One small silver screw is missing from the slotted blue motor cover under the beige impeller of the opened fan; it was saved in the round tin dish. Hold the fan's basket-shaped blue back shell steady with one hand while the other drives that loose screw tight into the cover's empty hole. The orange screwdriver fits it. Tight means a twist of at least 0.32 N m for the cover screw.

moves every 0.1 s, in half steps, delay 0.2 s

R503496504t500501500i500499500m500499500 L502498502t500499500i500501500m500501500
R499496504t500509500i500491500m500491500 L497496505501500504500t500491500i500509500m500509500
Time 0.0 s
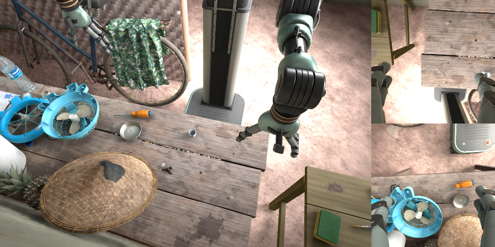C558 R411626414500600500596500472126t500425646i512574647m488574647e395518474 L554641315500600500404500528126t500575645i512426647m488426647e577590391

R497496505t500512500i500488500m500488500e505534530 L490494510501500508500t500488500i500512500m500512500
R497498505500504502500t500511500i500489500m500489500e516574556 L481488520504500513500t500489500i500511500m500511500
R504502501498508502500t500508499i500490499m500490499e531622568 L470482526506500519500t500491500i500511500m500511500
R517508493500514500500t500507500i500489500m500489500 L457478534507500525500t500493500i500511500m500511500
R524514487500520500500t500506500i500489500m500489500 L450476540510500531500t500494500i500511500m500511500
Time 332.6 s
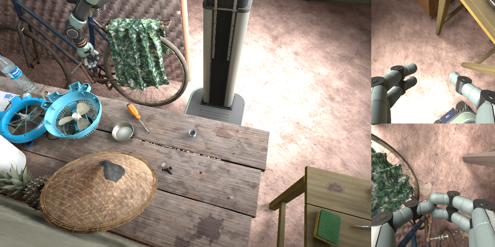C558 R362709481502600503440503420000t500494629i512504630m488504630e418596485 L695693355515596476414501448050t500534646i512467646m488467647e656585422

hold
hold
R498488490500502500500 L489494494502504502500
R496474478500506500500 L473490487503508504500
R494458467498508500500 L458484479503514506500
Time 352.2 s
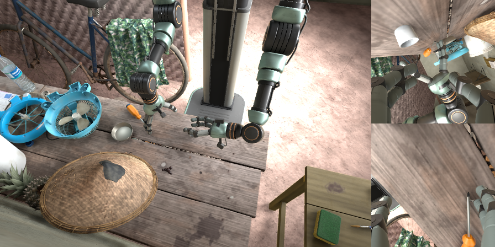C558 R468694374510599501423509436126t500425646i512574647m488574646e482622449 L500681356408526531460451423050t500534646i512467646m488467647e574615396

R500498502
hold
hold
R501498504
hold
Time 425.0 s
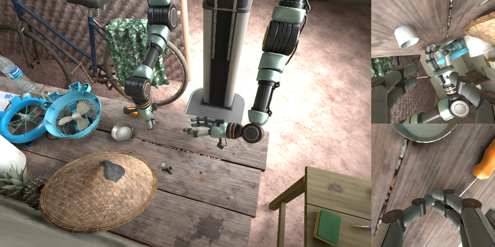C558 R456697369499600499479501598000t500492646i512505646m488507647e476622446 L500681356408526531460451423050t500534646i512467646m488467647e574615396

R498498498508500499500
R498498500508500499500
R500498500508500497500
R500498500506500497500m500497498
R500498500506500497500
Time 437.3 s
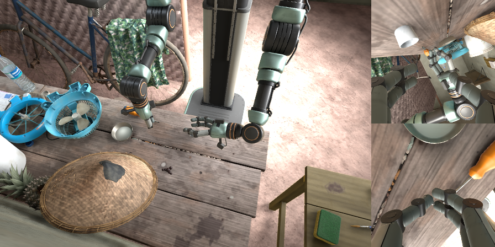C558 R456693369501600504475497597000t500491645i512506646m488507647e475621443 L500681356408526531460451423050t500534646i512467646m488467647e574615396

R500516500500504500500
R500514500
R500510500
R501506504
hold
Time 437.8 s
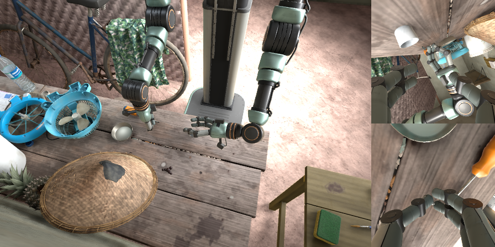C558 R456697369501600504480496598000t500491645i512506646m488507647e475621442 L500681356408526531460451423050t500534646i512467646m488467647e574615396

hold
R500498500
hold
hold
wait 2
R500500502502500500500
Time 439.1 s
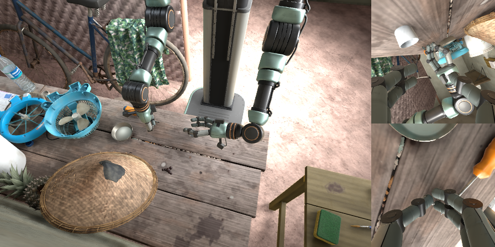C558 R456697369502600505480495598000t500492645i512506646m488507647e474621441 L500681356408526531460451423050t500534646i512467646m488467647e574615396

hold
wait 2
Rt500501500m500499499
Rt500501500m500499500
Rt500498500i500502500m500502500
Rm500502500
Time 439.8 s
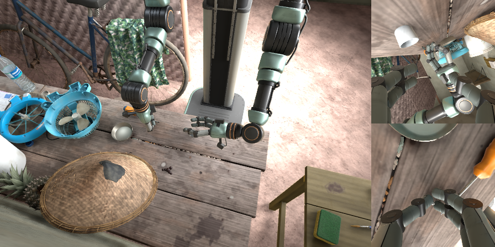C558 R456697369503600506480495598000t500491645i512506646m488508647e474621441 L500681356408526531460451423050t500534646i512467646m488467647e574615396

hold
hold
hold
hold
hold
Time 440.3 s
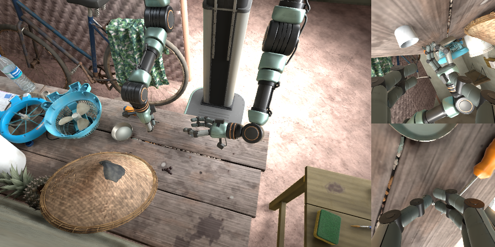C558 R456697369503600506480495598003t500490645i512508646m488510647e474621441 L500681356408526531460451423050t500534646i512467646m488467647e574615396

hold
hold
R500496502
hold
Ri500501500m500501500
hold
hold
Rt500505500i500497500m500494499
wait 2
Rt500501499i500501500m500498499
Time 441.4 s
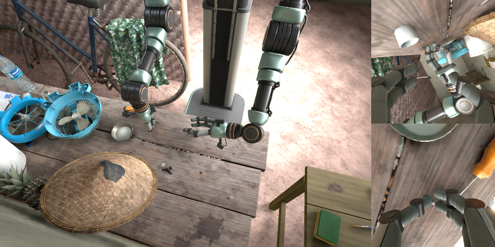C558 R456697369503600506480495598000t500492646i512507646m488508647e474621441 L500681356408526531460451423050t500534646i512467646m488467647e574615396

hold
hold
hold
hold
hold
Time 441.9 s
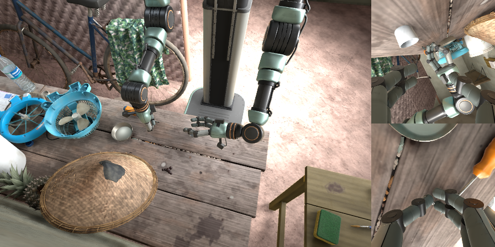C558 R456697369503600506480495598000t500492645i512508646m488508647e474621441 L500681356408526531460451423050t500534646i512467646m488467647e574615396

R500496502
hold
R500496502
hold
R500496502
hold
R500496502
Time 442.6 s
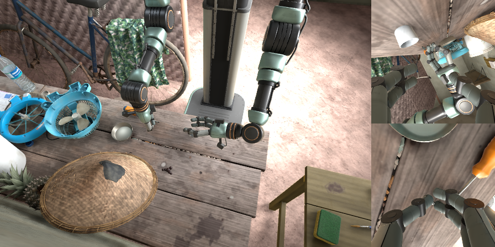C558 R456697369503600506480495598000t500492645i512508646m488508647e474621441 L500681356408526531460451423050t500534646i512467646m488467647e574615396

hold
R500496500
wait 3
R502484502500496500500 L500486500
R500470502500490500500 L500474498
R498456502500484500500 L500468498
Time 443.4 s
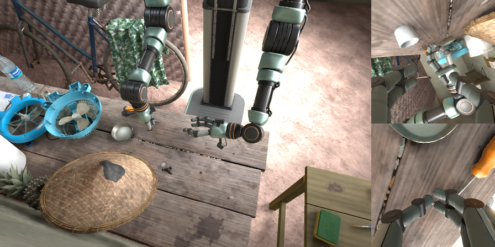C558 R456695369503600506479495598000t500492645i512508646m488508647e474621441 L500680356408526531460451423050t500534646i512467646m488467647e575616397

R496446503500478500500 L500464498
R489440504500468500500 L499464496
R479442506500460500500 L499466496
R473442507500456500500 L499470496
R469440508500450500500 L498474498
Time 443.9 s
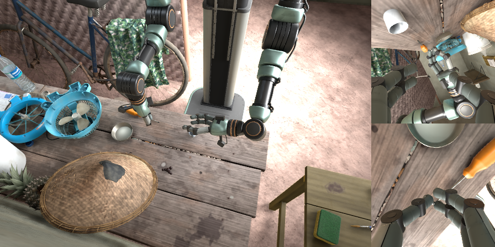C558 R454683369501600506460495592000t500492645i512508646m488508647e474621443 L500673354408526531460451423050t500534646i512467646m488467647e576618402

R467442508500448500500 L498484500
R463444509500448500500
R459448509500448500500
R455454510500448500500
R447462512500448500500
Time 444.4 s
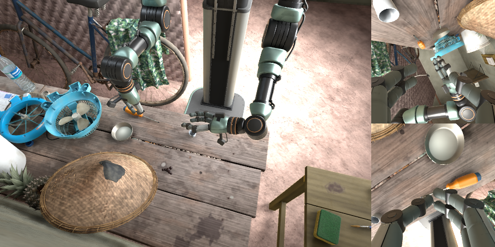C558 R444667371498600505421495561000t500492645i512508646m488508647e467621444 L499668354408526531460451423050t500534646i512467646m488467647e576619404

R441470513500450498500
R433478514500450498500
R428486515500452500500
R426494516500454500500
R422498516500454500500
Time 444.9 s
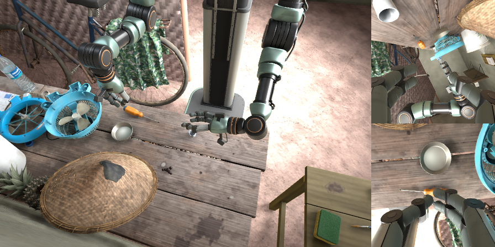C558 R430661374497600504403496524000t500492645i512508646m488508647e451619447 L499668354408526531460451423050t500534646i512467646m488467647e576619404

R424500516498454500500
R422500518498454500500
R422500518500454500500
R424500516500456500500
R424498516498454500500
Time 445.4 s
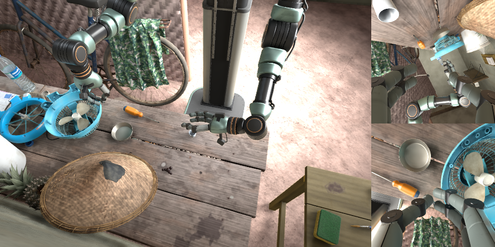C558 R407661379496600502403496477000t500492645i512508646m488508647e434612452 L499668354408526531460451423050t500534646i512467646m488467647e576619404

R424498516498454500500
R422498516500454500500
R424498516500456500500
R426500516498456500500
R431502514498458500500
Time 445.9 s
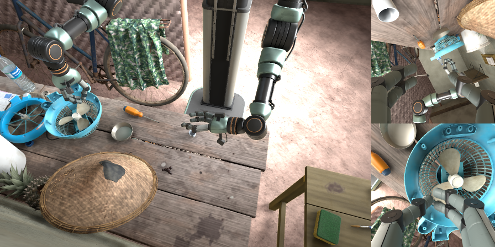C558 R385661382496600500420497440000t500492645i512508646m488508647e422604454 L499668354408526531460451423050t500534646i512467646m488467647e576619404

R445512512500466502500
R463524509500476502500
R481532506
R494532503500496500500
R500528502
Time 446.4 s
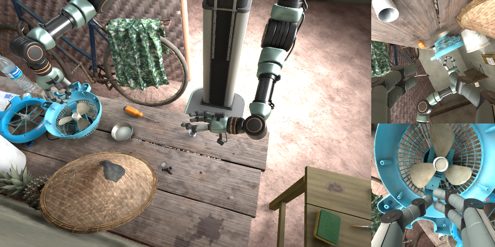C558 R372666385496600499439497421000t500492645i512508646m488508647e419600452 L499668354408526531460451423050t500534646i512467646m488467647e576619404

R502524502
hold
R502502502498500502500
hold
hold
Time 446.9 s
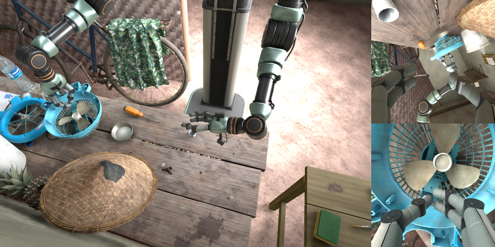C558 R372672385497600499439497421000t500492645i512508646m488508647e420601450 L499668354408526531460451423050t500534646i512467646m488467647e576619404

hold
hold
hold
R504496501
hold
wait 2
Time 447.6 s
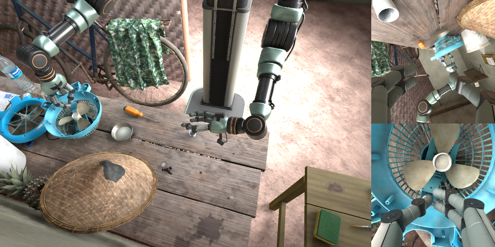C558 R372672385496600498439496421000t500492645i512508646m488508647e420602450 L499668354408526531460451423050t500534646i512467646m488467647e576619404

R502506502
R505514503
R505520503
R505522503
R504522501
R504522501500498500500
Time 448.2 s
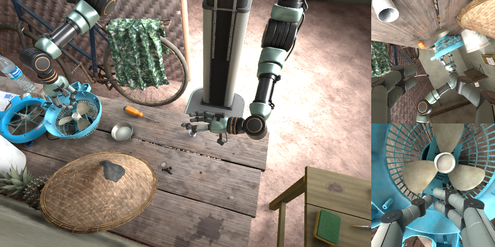C558 R373677385496600498439496421000t500492645i512508646m488508647e422602449 L499668354408526531460451423050t500534646i512467646m488467647e576619404

R502520502
R503518504
R503514504
R504510501
R504508501
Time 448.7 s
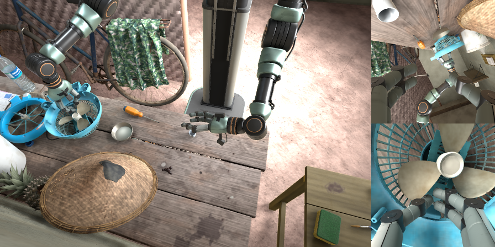C558 R373682386496600498440496420000t500492645i512508646m488508647e423603447 L499668354408526531460451423050t500534646i512467646m488467647e576619404

R502506502
R502502502
hold
hold
hold
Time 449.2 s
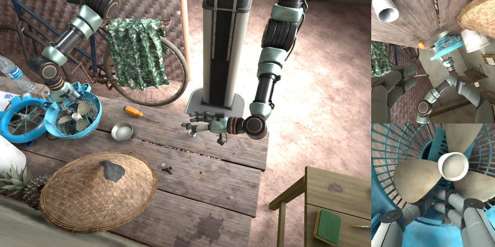C558 R373684385496600498440496420000t500492645i512508646m488508647e424603446 L499668354408526531460451423050t500534646i512467646m488467647e576619404

R500498502
hold
R500498500
R500500498
hold
hold
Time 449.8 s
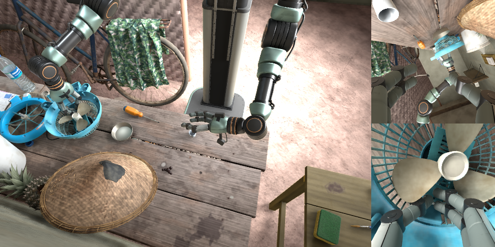C558 R373684385496600498440496420000t500492645i512508646m488508647e424603446 L499668354408526531460451423050t500534646i512467646m488467647e576619404

hold
R500496502
hold
hold
R502496500
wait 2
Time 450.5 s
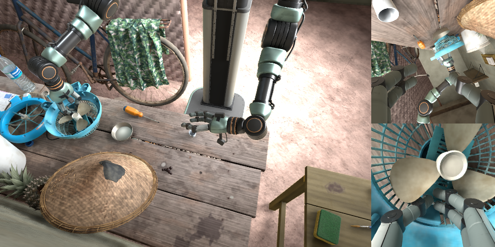C558 R372684385496600498440496420000t500492645i512508646m488508647e423603445 L499668354408526531460451423050t500534646i512467646m488467647e576619404

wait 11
R502498502
hold
hold
hold
hold
R504498501
hold
hold
hold
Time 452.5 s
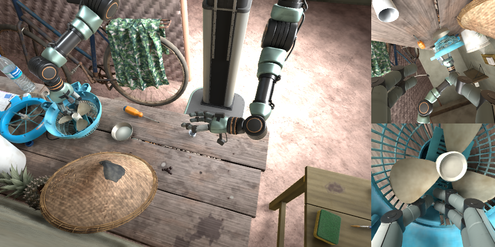C558 R373685385496600498440496420000t500492645i512508646m488508647e424603445 L499668354408526531460451423050t500534646i512467646m488467647e576619404

R502496502
hold
hold
R500494502
hold
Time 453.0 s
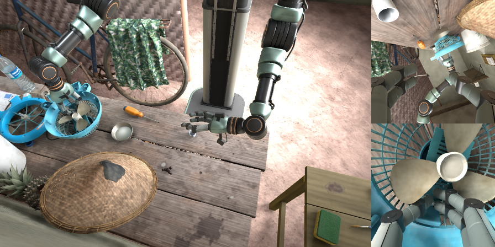C558 R373685385496600498440496420000t500492645i512508646m488508647e424603445 L499668354408526531460451423050t500534646i512467646m488467647e576619404

R502496502
hold
hold
hold
hold
R502498502
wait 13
R502498500502498500500
R502498500502494500500
R502496502500490500500
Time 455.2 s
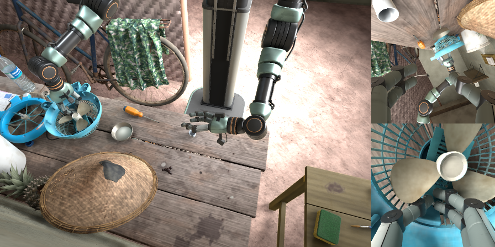C558 R372684385496600498440496420000t500492645i512508646m488508647e424603445 L499668354408526531460451423050t500534646i512467646m488467647e576619404

R503496504500490500500
hold
hold
hold
hold
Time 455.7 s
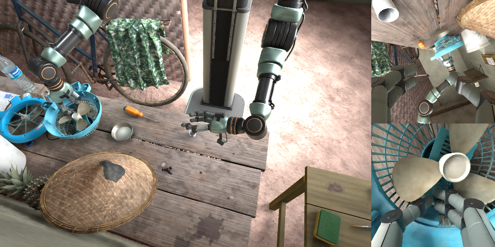C558 R372684385496600499445497417000t500492645i512508646m488508647e423603445 L499668354408526531460451423050t500534646i512467646m488467647e576619404

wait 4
R502498502
hold
R502498500
hold
hold
R502498502
hold
hold
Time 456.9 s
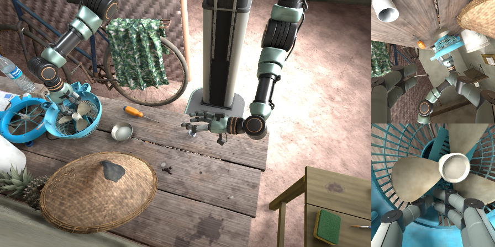C558 R372685385496600499445497417000t500492645i512508646m488508647e424603444 L499668354408526531460451423050t500534646i512467646m488467647e576619404

hold
hold
R502496502
hold
hold
hold
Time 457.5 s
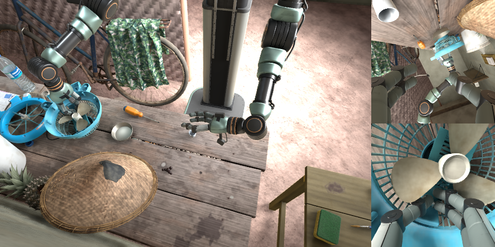C558 R372685385496600499445497417000t500492645i512508646m488508647e424603444 L499669354408526531460451423050t500534646i512467646m488467647e576619404

hold
R502496502
hold
hold
hold
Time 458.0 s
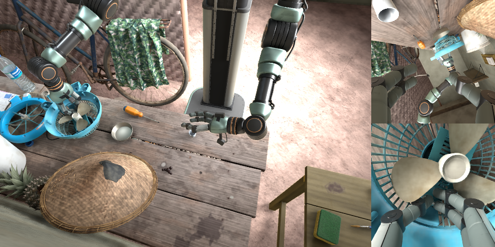C558 R372684385496600499445497417000t500492645i512508646m488508647e424603444 L499668354408526531460451423050t500534646i512467646m488467647e576619404

hold
R502496502
hold
hold
hold
hold
hold
hold
R504496501
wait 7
R502498502
hold
hold
hold
R502498502
hold
hold
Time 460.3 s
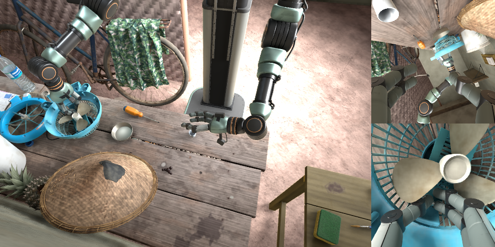C558 R373684385496600499445497417000t500492645i512508646m488508647e424603445 L499668354408526531460451423050t500534646i512467646m488467647e576619404

hold
hold
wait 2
R502498502
hold
hold
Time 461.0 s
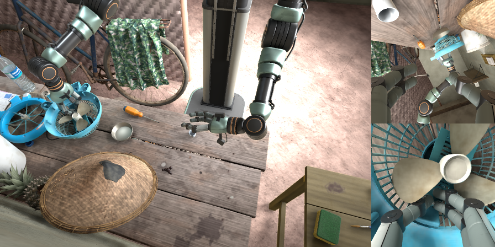C558 R373685385496600499445497417000t500492645i512508646m488508647e424603445 L499668354408526531460451423050t500534646i512467646m488467647e576619404

hold
hold
hold
Rm500499500
Rt500501500m500499500
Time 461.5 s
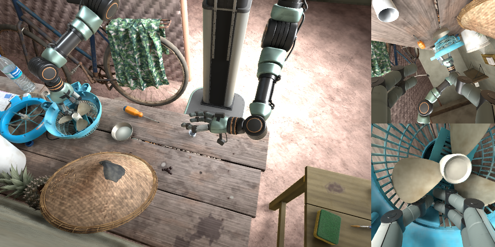C558 R373685385496600499445497417000t500492645i512508646m488508647e424603445 L499668354408526531460451423050t500534646i512467646m488467647e576619404

Rt500498500i500502500m500502500
Ri500501500
hold
hold
Rt500499500m500501500
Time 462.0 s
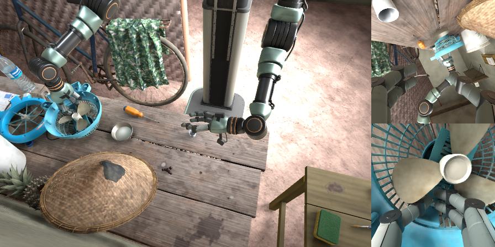C558 R373685385496600499445497417003t500490645i512509646m488510647e424603445 L499668354408526531460451423050t500534646i512467646m488467647e576619404

Ri500501500
hold
hold
hold
hold
Rt500496500i500504500m500503499
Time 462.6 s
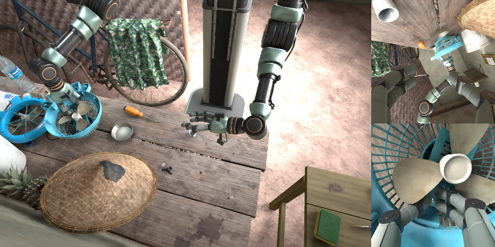C558 R373685385496600499445497417004t500489645i512510646m488511647e424603445 L499668354408526531460451423050t500534646i512467646m488467647e576619404

hold
Rt500497500i500503501m500503500
Ri500503501
R502494500t500499500i500503501
R502488500i500503501
R502478500i500503501
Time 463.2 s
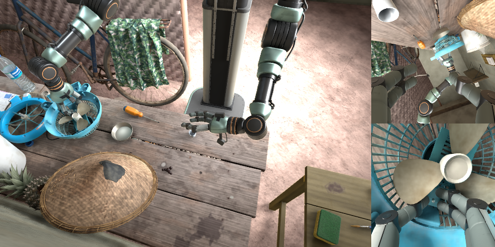C558 R373684385496600499445497417011t500485645i512513646m488514647e424603445 L499668354408526531460451423050t500534646i512467646m488467647e576619404

R502470502i500501500
R502460502
R503446504i500499500
R503438504t500501500
R502434502
